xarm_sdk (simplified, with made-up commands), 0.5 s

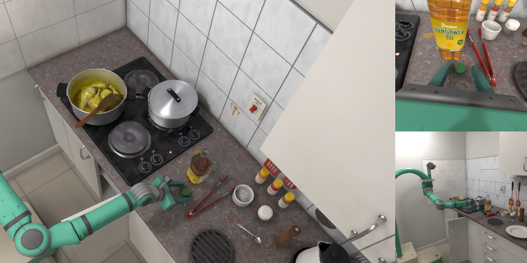R 653 -550 927, 75 -19 -64, -24 -97 0, 66. Camera 113 -887 2394, 45 31 -84, 74 -65 16
arm.set_servo_cartesian([652.6, -549.6, 927.3, 179.7, -50.2, -13.6])
arm.set_gripper_position(438)

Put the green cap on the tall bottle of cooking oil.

arm.set_servo_cartesian([652.9, -552.7, 922.4, 179.7, -50.2, -13.8])
